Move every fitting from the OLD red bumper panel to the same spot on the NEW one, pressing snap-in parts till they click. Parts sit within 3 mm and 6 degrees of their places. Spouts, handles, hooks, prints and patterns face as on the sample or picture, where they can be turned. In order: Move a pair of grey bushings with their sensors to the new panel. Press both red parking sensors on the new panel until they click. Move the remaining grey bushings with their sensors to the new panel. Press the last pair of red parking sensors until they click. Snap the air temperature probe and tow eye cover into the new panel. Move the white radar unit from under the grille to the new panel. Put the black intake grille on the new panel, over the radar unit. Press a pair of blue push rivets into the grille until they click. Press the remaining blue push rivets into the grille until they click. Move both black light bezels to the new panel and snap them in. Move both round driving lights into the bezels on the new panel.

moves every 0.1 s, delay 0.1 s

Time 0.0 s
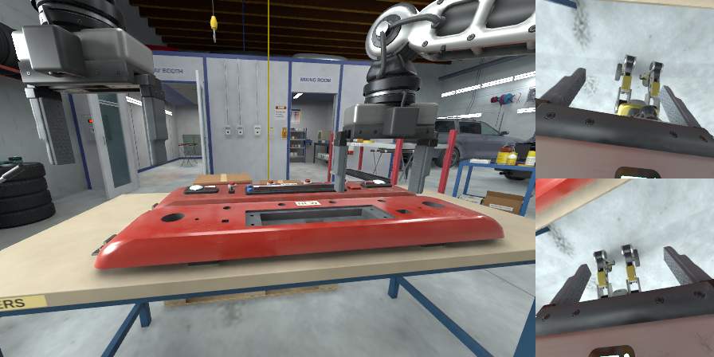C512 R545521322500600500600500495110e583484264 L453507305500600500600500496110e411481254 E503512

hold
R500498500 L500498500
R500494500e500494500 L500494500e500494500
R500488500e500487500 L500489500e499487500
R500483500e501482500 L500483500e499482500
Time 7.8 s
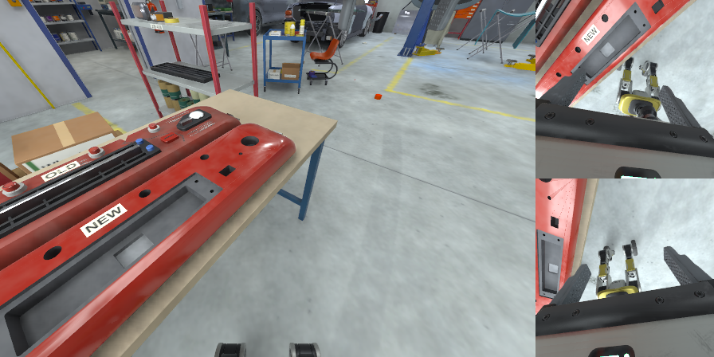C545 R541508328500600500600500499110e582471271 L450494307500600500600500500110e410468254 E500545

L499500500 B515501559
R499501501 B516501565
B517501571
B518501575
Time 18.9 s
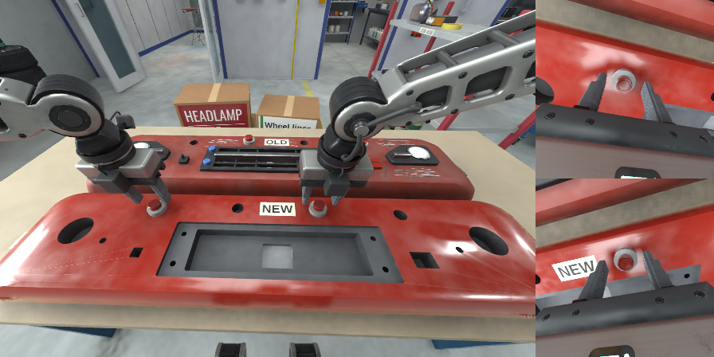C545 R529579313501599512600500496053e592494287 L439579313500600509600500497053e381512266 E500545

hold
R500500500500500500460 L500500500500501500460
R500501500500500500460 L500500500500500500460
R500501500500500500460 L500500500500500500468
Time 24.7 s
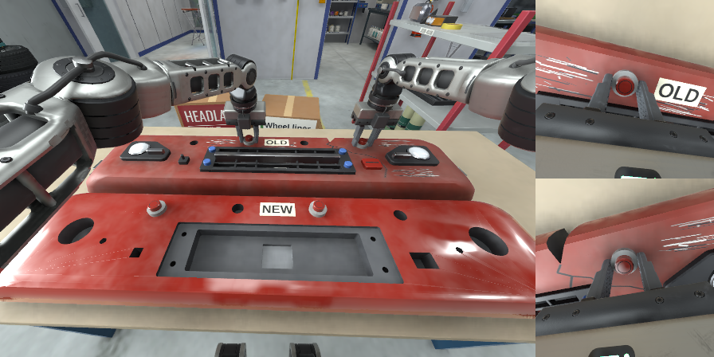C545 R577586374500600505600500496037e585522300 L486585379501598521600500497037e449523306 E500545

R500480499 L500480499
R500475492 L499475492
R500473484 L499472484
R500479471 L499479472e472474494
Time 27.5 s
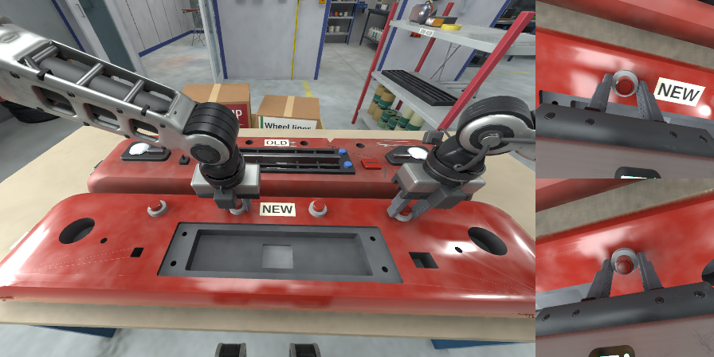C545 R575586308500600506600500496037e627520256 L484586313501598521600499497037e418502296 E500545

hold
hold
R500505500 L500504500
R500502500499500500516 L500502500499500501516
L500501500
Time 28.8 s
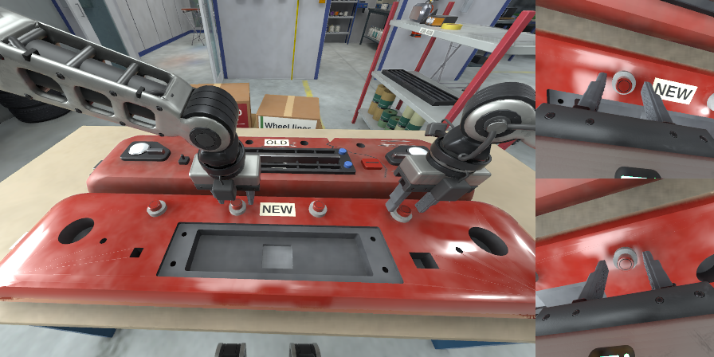C545 R575580309500600505600500496053e626519256 L484579314500598521600500497053e417499294 E500545

hold
L500500500
R500500500500500500460 L500500500500500500460
R500500500500500500460 L500500500500500500460
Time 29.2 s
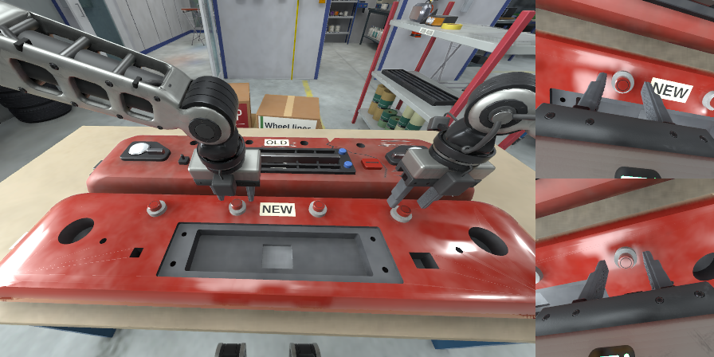C545 R575579310500600505600500496050e626518257 L484578314500598521600500497048e417499294 E500545

R500500500500500500465 L500500500500500500468
hold
hold
hold
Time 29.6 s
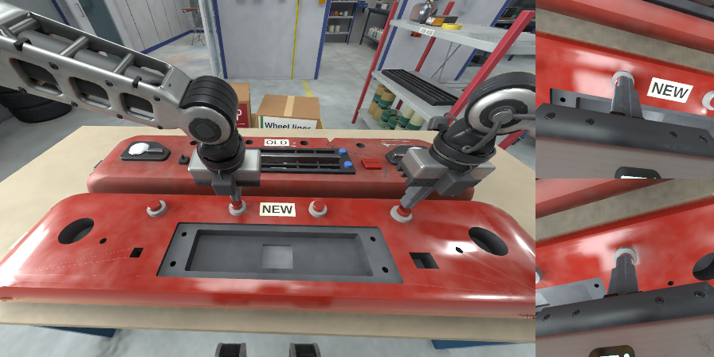C545 R575579310500600505600500496000e626518257 L484578314500598521600500497000e417499294 E500545

R500502500 L500501500
R500507500 L500507500
R500512500 L500513500
R500515500 L500515500
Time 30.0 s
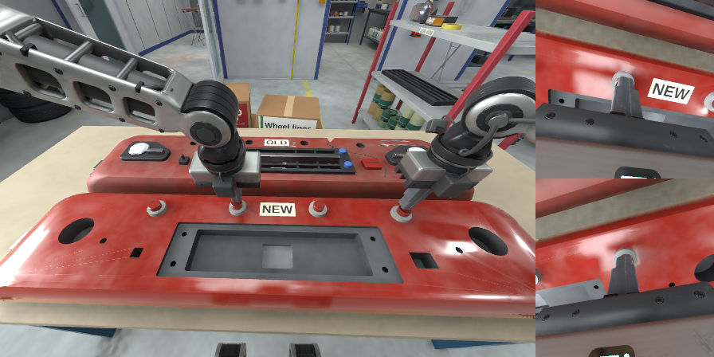C545 R575581310500600505600500496000e626519257 L484580314500598521600500497000e417500294 E500545

R500517500 L500516500500500500500
R500518500 L499517500
R500517500 L499516500
R500511500 L499510500e502501500
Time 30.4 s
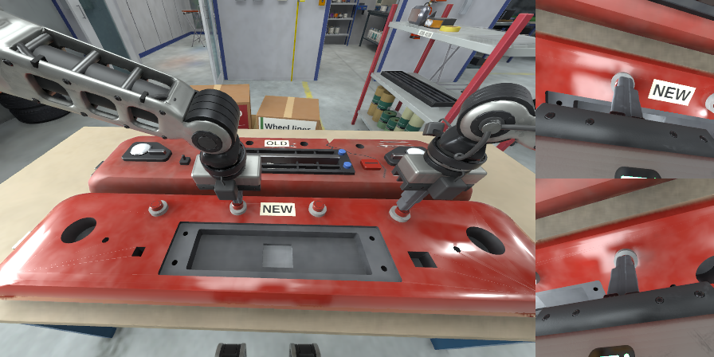C545 R575582311501600506600499496000e626519258 L485581316501597523600500497000e418501296 E500545

R500505500 L499504500
R500504500 L499503500
hold
hold
R500497500 L499497500
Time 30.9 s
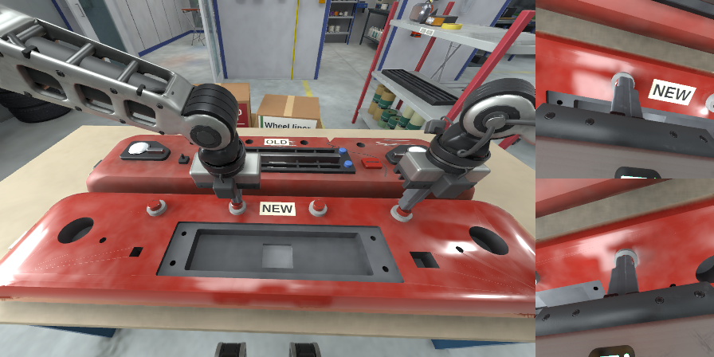C545 R575581310500600505600500497000e626519257 L484580315501598521600500497000e418500295 E500545

R500490502500500500540 L498490501500500500539
R500483512500500500540 L492481508499500500500
R500481523498500500540e490483517 L482479516497500500500
R500489536497500500523 L473486525495500500500
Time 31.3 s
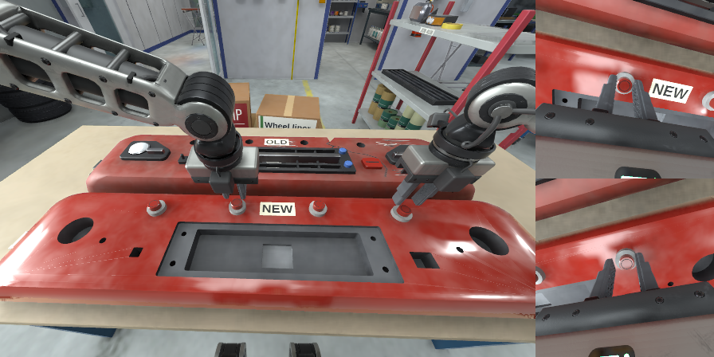C545 R575577312500600505600500496040e625518258 L483576316500598520600500497039e415498293 E500545

R500497544497500500500 L468495530495500500500
R501502547496500500500 L466499531494500500500
R501503547496500500500 L465499531494500501500
R500503546496500500500 L465498532495500501500e492507498
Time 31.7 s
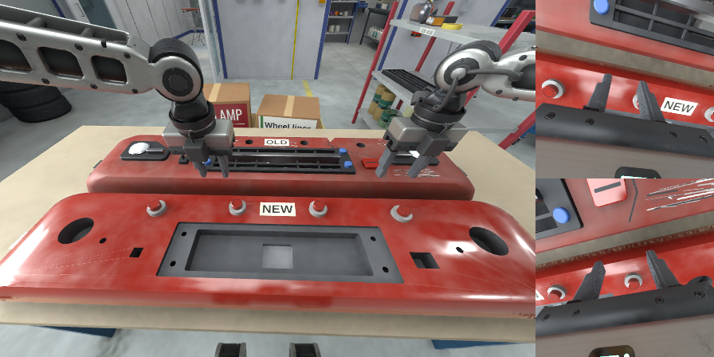C545 R575574332500600498600500496063e614512276 L468572330501599511600500497039e405503289 E500545

R500504544497500500500 L465499532495500500500e496506500
R500513534498500500500 L465499531495500500500
R501521521 L465500531495500501500
R501521509 L467504530495500501500
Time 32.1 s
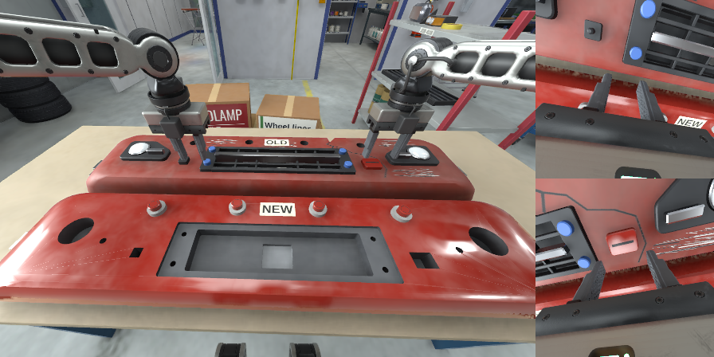C545 R575578349500600493600500496063e604515288 L452572344500600503600500497039e404507290 E500545

R501516502 L470510528495500500500
R501512500 L479520519497500500500
R500509500500500500500 L490527509499500501500
R500506500 L497524503e503507504
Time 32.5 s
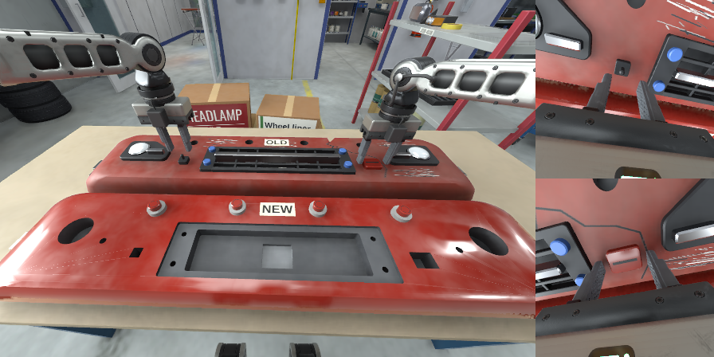C545 R575585350500600493600500496063e603517288 L441578354500600496600500497039e406513293 E500545

R500502500 L499517501
L501511500
L501509500
L500505500
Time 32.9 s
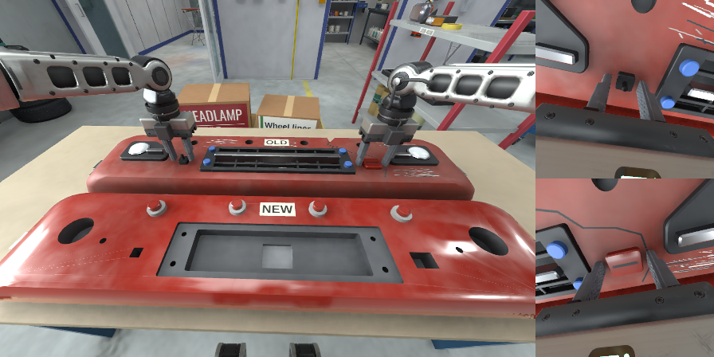C545 R575586350500600493600500497063e603518289 L441585354500600496600500497039e407515294 E500545

hold
hold
hold
R500500500500500500460 L500500500500500500461
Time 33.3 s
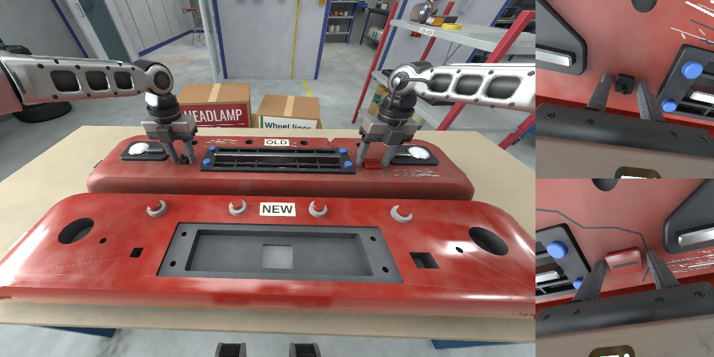C545 R575586350500600493600500496063e603518289 L441586354499600497600500497039e407515294 E500545

R500500500500500500460
R500500500500500500460
R500500500500500500490
R500495500500500500490 L500497500
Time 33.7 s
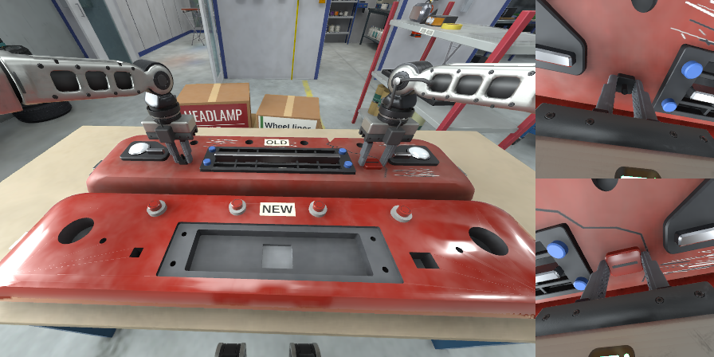C545 R575586350500600493600500496048e603518289 L441586354499600497600500497024e407515294 E500545

R500484500500500500490 L500492500
R500476494e503486494 L500486500
R500475484 L500483500
R499482471 L500480494
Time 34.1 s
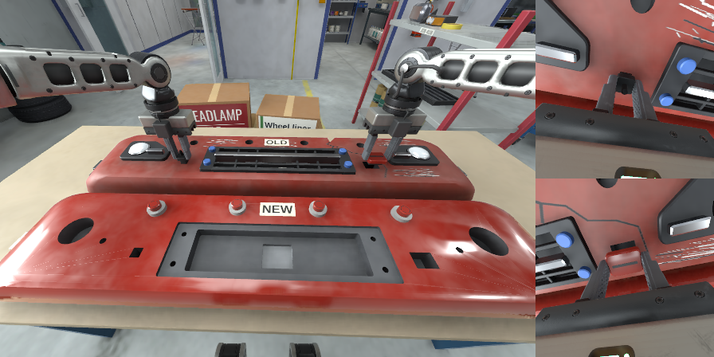C545 R575577347500600493600500497048e605513286 L441581354499600497600500497024e407513294 E500545

R499492459 L500477484
R499498451 L499481472
R499500449 L499491459e475489476
R498500449 L499499451
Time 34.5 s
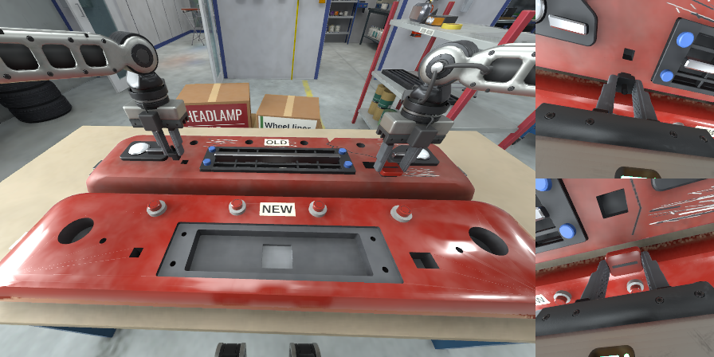C545 R575575327500600494600500497048e617513272 L440573342499600497600501497024e399508286 E500545

R499500449 L499501449
R499500449e519506466 L498501449
R499500449 L498500449
R499500449 L499500449
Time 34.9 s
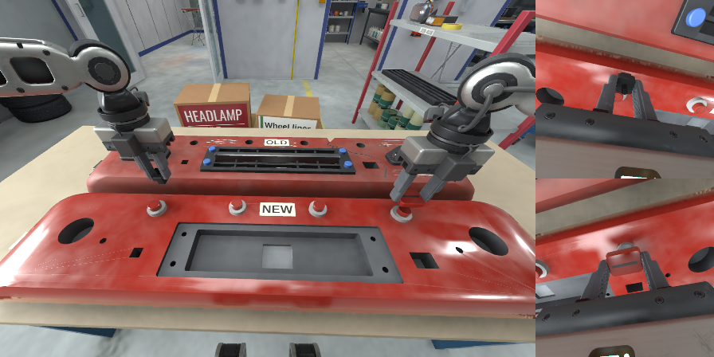C545 R574575307500600494600500497048e624515261 L440573323499600497600500497024e389508277 E500545

R499501449499499500500 L499500449e481505471
R499505455 L499500449e481507470
R499511466 L499500449e482509470
R499515480 L499505455
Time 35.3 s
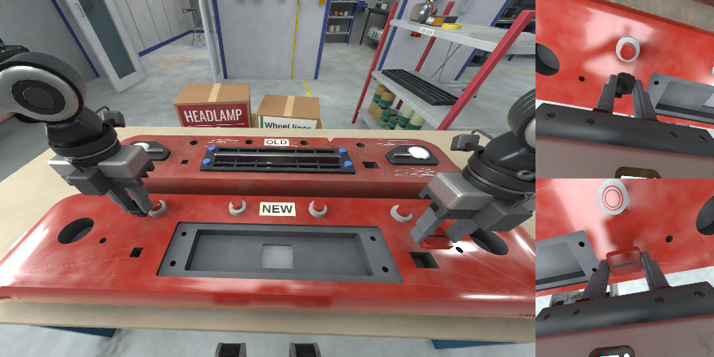C545 R573576287500600494600500497048e629522246 L439573300500600498600500497024e380511264 E500545

R500515491 L499513466
R500511498 L499516480
L500514491499500499500
L500510498
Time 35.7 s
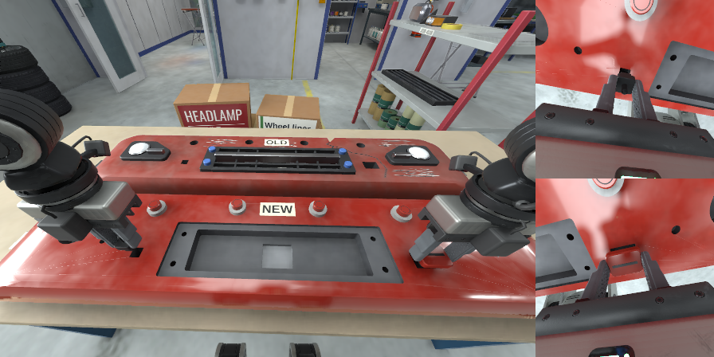C545 R573582283500600493600500497048e630526243 L439579287500600497600500497024e376517255 E500545

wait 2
L500500500
hold
R501501500 L500501500
R501504500 L500504500
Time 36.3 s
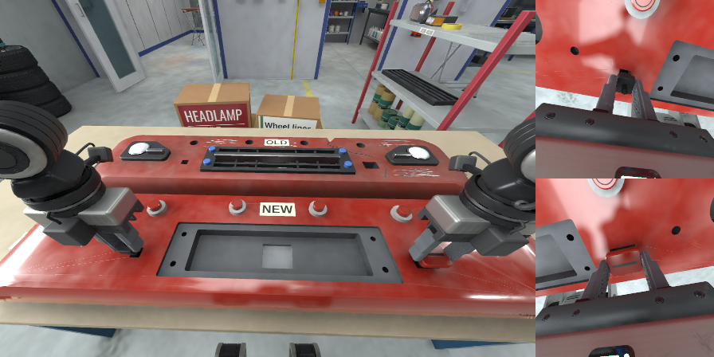C545 R573582283500600493600500497048e630526243 L439580287500600496600500497024e376518255 E500545

R500507500 L500507500500500501500
R500509500 L500509500
R500507500 L500507500
R500503500
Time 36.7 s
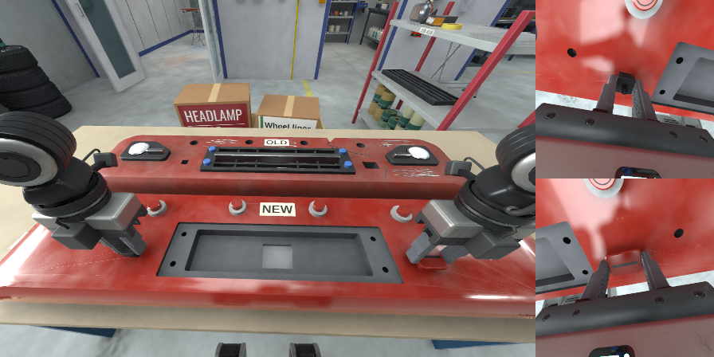C545 R573585283500600493600500497048e630526243 L439583287499600496600500497024e376518256 E500545

hold
hold
R500504500 L500508500
R500508500 L500514500
R500511500 L500516500
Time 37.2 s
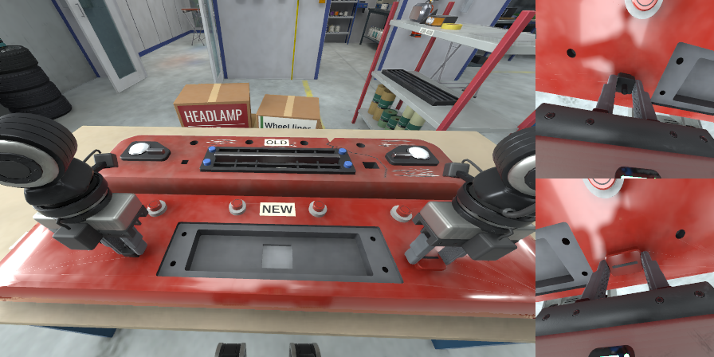C545 R573586283500600493600500497048e630527243 L439584287499600497600501497024e376518256 E500545

R501514500 L500518500
R501515500 L500519500
hold
hold
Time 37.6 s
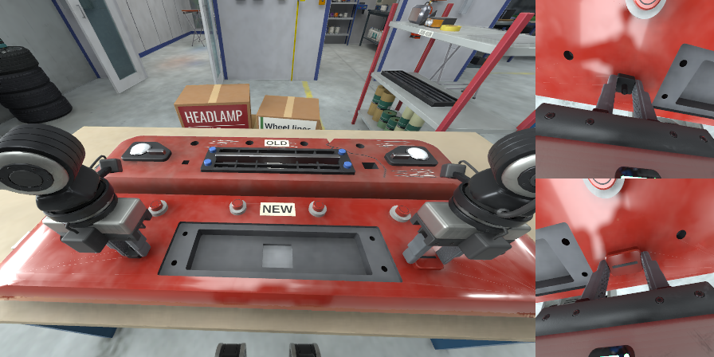C545 R573586284500600493600500497048e630527244 L439586288499600497600501497024e376519258 E500545

R501511500 L500508500
R501507500 L500503500
R501503500 L500502500
R501499500 L500501500
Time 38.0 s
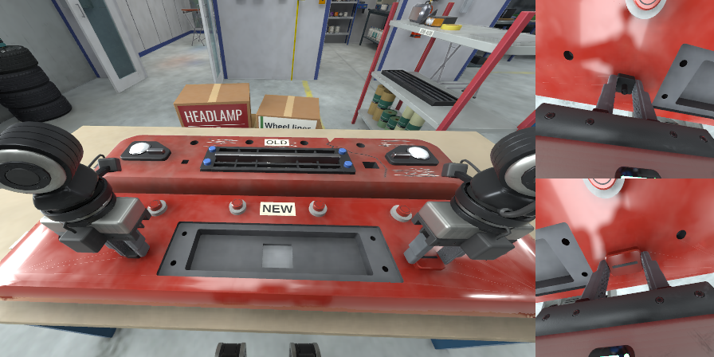C545 R573585284500600493600500497048e630527243 L439586287499600497600500497024e376519257 E500545

R501498500
hold
hold
R501500500
R501501500500501500515 L500501500500500500515
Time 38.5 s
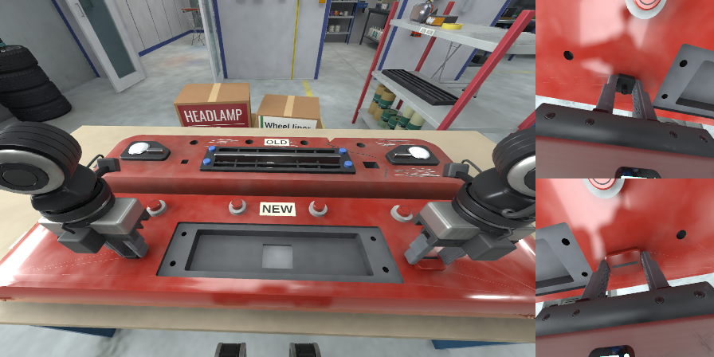C545 R573586283500600493600500497048e630527243 L439586287499600497600500497024e376519256 E500545

hold
R501501500500500500500
hold
hold
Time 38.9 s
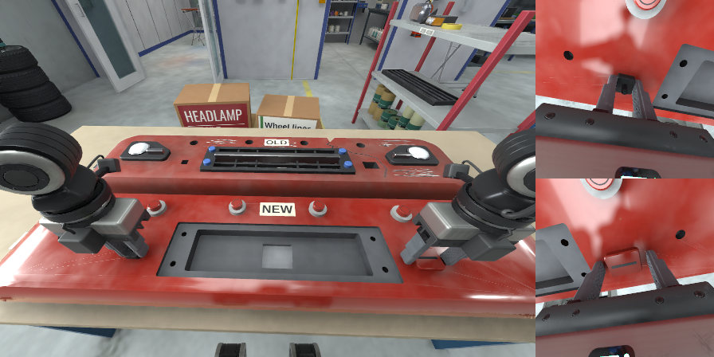C545 R574586283500600493600500497063e630527243 L439586287499600497600501497030e376519256 E500545

hold
R499499500 L500498500
R499492500 L500487500
R499485501500501500500 L500476502500500500535
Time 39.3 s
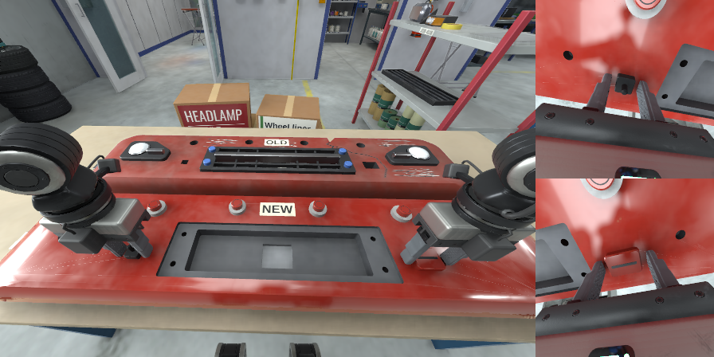C545 R573586283500600493600500497063e630527243 L439586287499600497600501497039e376519256 E500545

R493479509500506500500 L499470514
R484478518500511500500 L498471528
R478486524500514499500 L497482542
R475494528501517499466 L496494550
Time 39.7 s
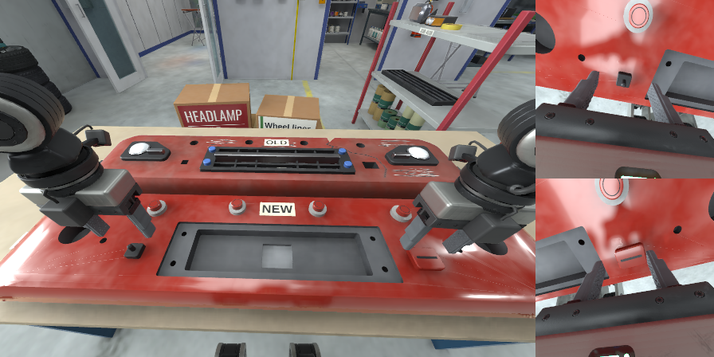C545 R570577287499600493599500488063e629522249 L438574294499600497600500497074e377515258 E500545

R473498529501518499500e481477539 L495500554501500500500
R473499529501518500500e477479537 L495500555
R474498530501519500500 L495500554502500500500
R474499529501519500500 L496501554
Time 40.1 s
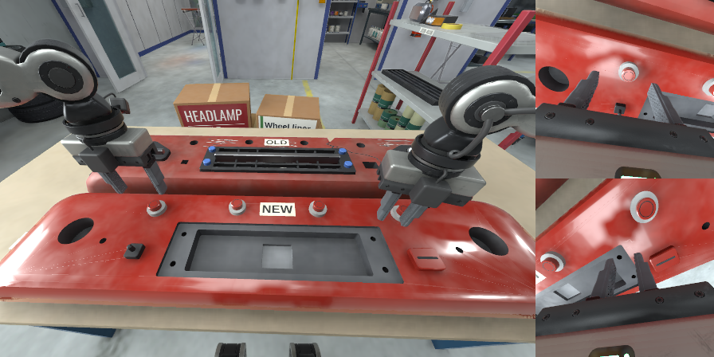C545 R559575300499600495593499463029e620512266 L437572316500600497600500497074e384511269 E500545

R473499529501518500500 L496501554e522498528
R473498529501518500500 L495500554502500500500e525497528
R474498530501518499500 L495500554e527500528
R474498530501518499500 L496500551e529504528
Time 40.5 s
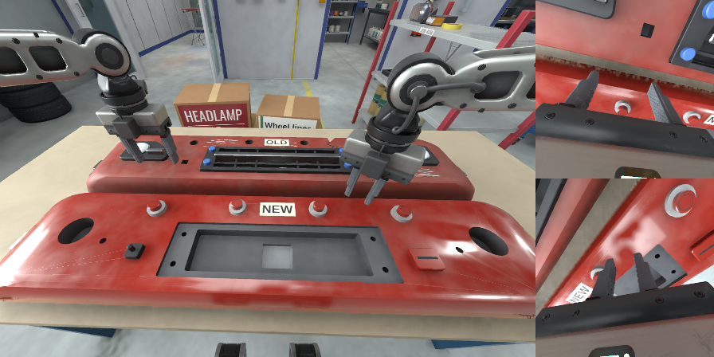C545 R545574314499600496576498435029e606506283 L434571343500600499600500497074e397510285 E500545

R473499529501518500500 L497501539e524505521
R474498529502518500500 L497501524e516504513
R474498529502518500500 L498501511e507502505
R473498529501519499500 L499501504501500500500
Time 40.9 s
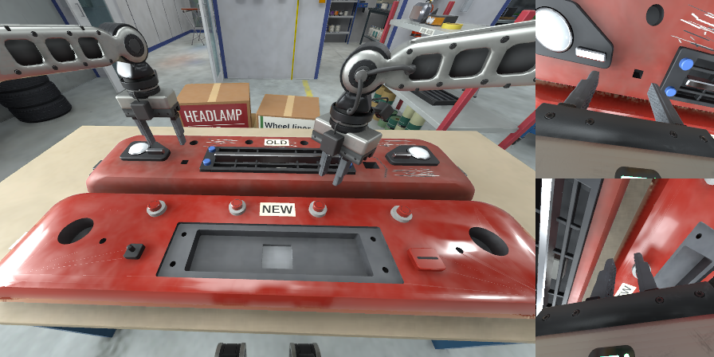C545 R534574327499600497555499417029e592505292 L433571357500600499600500497074e405512292 E500545

R473498529501519499500
R474498529501518500500
R474498529501518500500
R474498529501518499500
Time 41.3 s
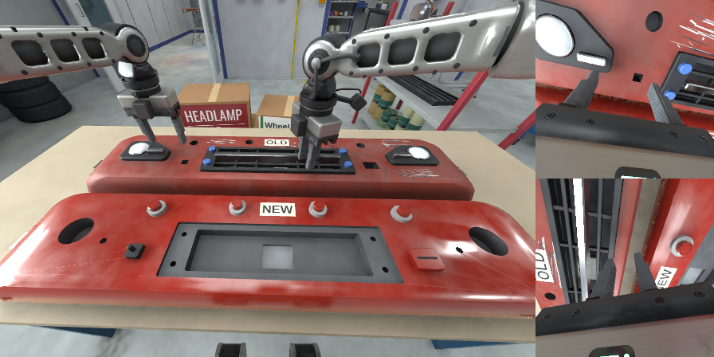C545 R523573339499600498532499405029e581505298 L433572358500600500600500497074e405512292 E500545

R473499529501518499500 L500500500
R474501528502517500500
R481512522502513500500
R488522515501509500500
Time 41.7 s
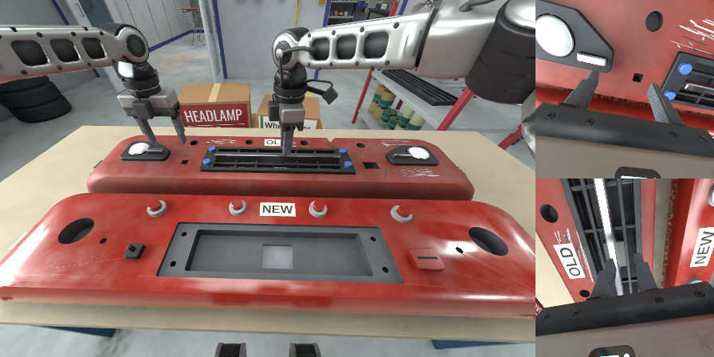C545 R510573353500600500503500400029e561510304 L433572358500600500600500497074e405512292 E500545

R494522508500505500500
R498517503
R501512501501500500500
R501509500
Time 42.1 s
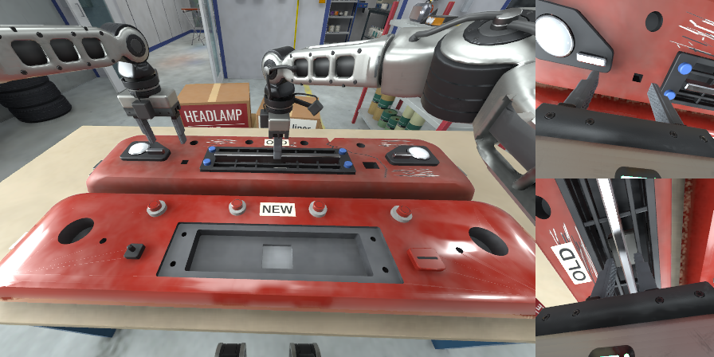C545 R508581355500600499497499400029e558515305 L433572358500600500600500497074e404512292 E500545

hold
R500502500
hold
R500500500
R500500500500500500471
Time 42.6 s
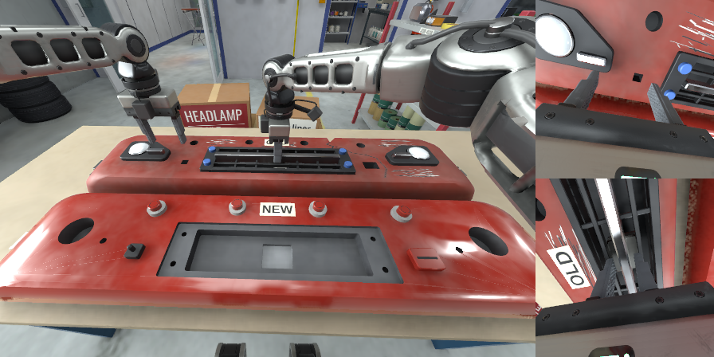C545 R508584356500600500497500400029e558516305 L433572358500600500600500497074e404512292 E500545

hold
hold
hold
R500499500
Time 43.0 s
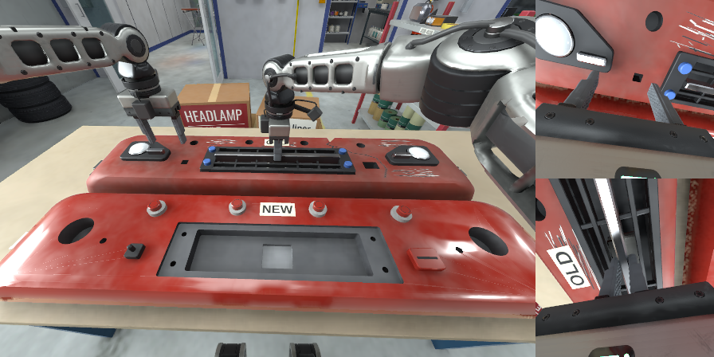C545 R508584356500600500497500400013e558516305 L433572358500600500600500497074e404512292 E500545

R500493500
R500486500
R500480500
R502476499e501485496 L501500500
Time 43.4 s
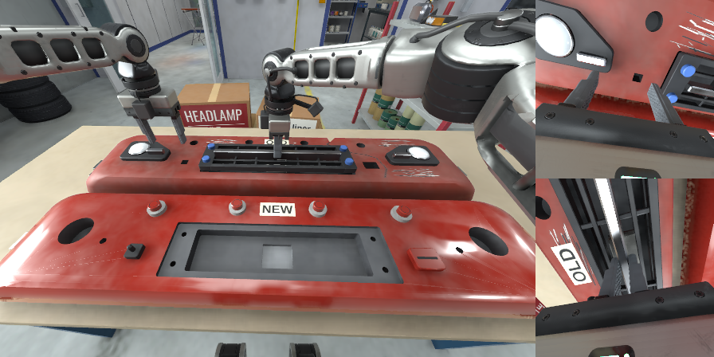C545 R508580356500600500497500400013e558514305 L433572358500600500600500497074e404512292 E500545

R508471496 L508501500
R517470491 L518501499
R531479484 L533502499
R543492477 L545503499e521497512
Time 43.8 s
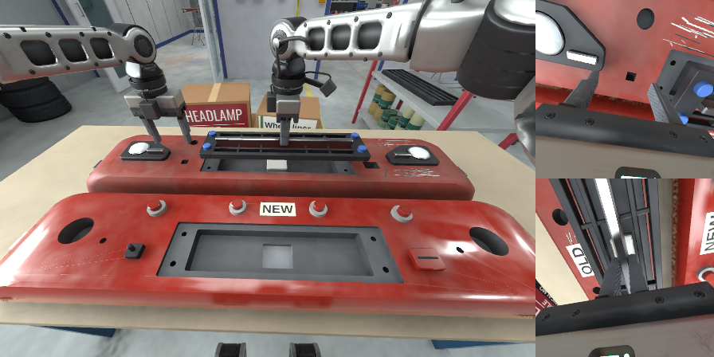C545 R514568353500600501497501400013e563507302 L439572358500600500600500497074e406512293 E500545

R548499474 L552504498e526496513
R548500474 L553504498e530498514
R547499474 L553504499e532502514
R548499474 L553503499e534502513
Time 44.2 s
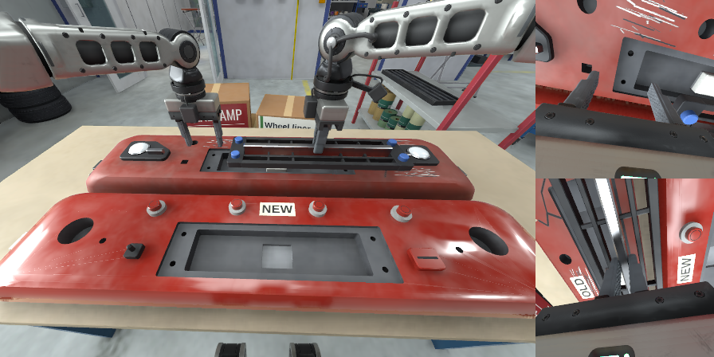C545 R534567342500600501497501400013e585502295 L461574357500600500600500497074e417511298 E500545

R548500474 L553504498e536502511
R548500475 L553504498e539503510
R548499475 L553504499e542505508
R548499474 L552505499e544507506
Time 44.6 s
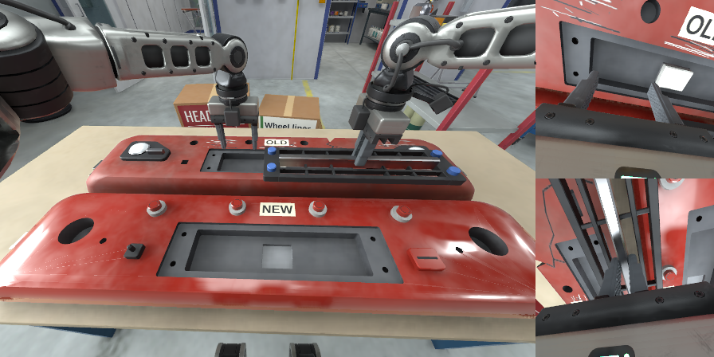C545 R558567329500600501497501400013e609503278 L488576356500600500600500497074e438513304 E500545

R548500474 L551509498e544511503
R547500475 L547514499e544514501
R546499475 L531525499
R544499476 L515532500
